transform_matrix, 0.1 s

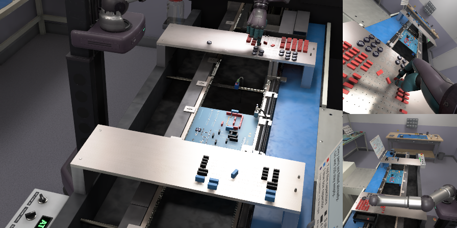R 670 110 261, 0 -3 -100, -1 -100 3, 0, tips 15 39 125, 16 56 126, 7 44 72, -10 40 64, -21 39 58. Base. Camera 823 -1840 1196, -22 79 -57, 96 27 1
matrix: 1.000 -0.007 0.001 0.670 -0.007 -1.000 -0.025 0.110 0.001 0.025 -1.000 0.261; gripper: 0.000; thumb: 0.015 0.039 0.125; index: 0.016 0.056 0.126; middle: 0.007 0.044 0.072; ring: -0.010 0.040 0.064; little: -0.021 0.039 0.058
base: 0.000 0.000 0.000

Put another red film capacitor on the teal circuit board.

matrix: 1.000 -0.007 0.001 0.670 -0.007 -1.000 -0.026 0.110 0.002 0.026 -1.000 0.269; thumb: 0.016 0.046 0.122; index: 0.017 0.050 0.124; middle: 0.007 0.044 0.069; ring: -0.010 0.040 0.061; little: -0.021 0.039 0.056
